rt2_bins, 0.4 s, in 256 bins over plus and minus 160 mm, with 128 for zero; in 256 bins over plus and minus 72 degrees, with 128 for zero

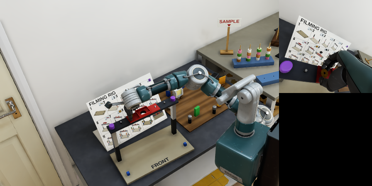R 556 170 1053, 0 0 -100, 79 -61 0, 22, tips 16 29 124, 23 65 125, 6 67 125, -10 42 57, -22 42 51. Base. Camera -286 852 2085, 57 -52 -64, -73 -67 -11

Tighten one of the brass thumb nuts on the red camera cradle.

0 128 126 128 128 128 199 175 128 125 128 128 130 128 128 130 128 128 128 131 128 127 130 128 128 128
